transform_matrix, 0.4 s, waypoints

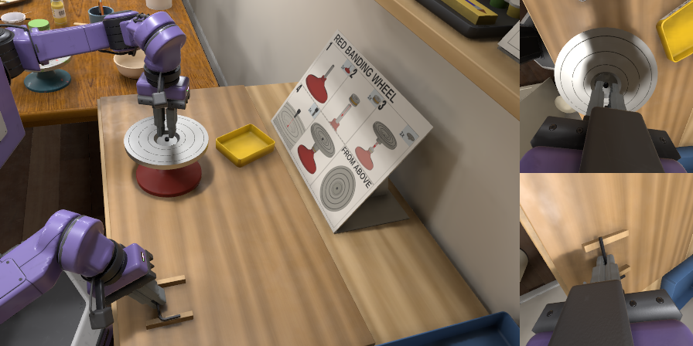R 532 -247 855, 47 17 -87, 81 30 50, 4. L 487 92 963, 0 1 -100, 100 -4 0, 13. Camera 678 -677 1551, 2 75 -67, 100 5 8
right matrix: -0.344 0.813 0.469 0.532 0.939 0.299 0.171 -0.247 -0.001 0.499 -0.867 0.855; gripper: 0.004
left matrix: 0.035 0.999 0.000 0.487 0.999 -0.035 0.006 0.092 0.006 -0.001 -1.000 0.963; gripper: 0.013

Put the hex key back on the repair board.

right matrix: -0.344 0.810 0.475 0.532 0.939 0.296 0.175 -0.247 0.001 0.507 -0.862 0.850; gripper: 0.014
left matrix: 0.035 0.999 -0.001 0.487 0.999 -0.035 -0.006 0.092 -0.006 -0.001 -1.000 0.946
